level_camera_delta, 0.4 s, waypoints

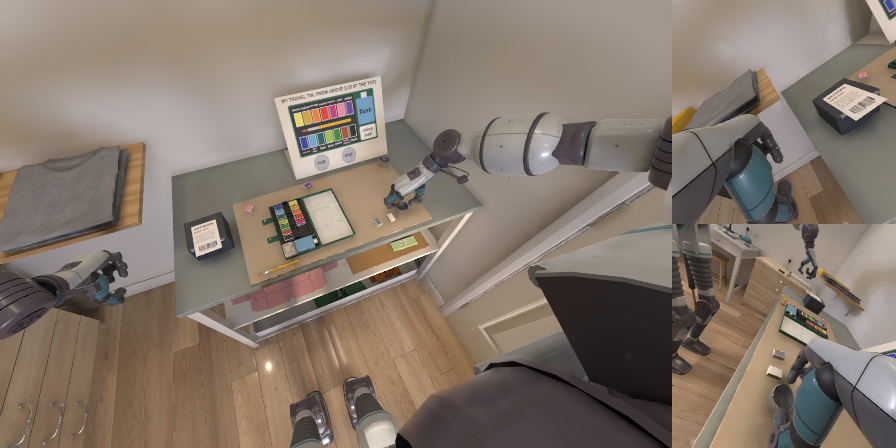R 237 698 546, 0 100 0, -97 0 -22, 28, tips 24 25 133, 24 92 136, 9 55 92. L -557 621 224, 0 100 -1, 38 -1 -92, 17, tips 24 -32 133, 26 -84 135, 8 -54 93. Camera 733, 0 83 55, 100 0 0

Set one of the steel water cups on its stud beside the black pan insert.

R500513500500501500501t500500500i500500500m500500500 L500500500500500500501t500500500i500500500m500500500
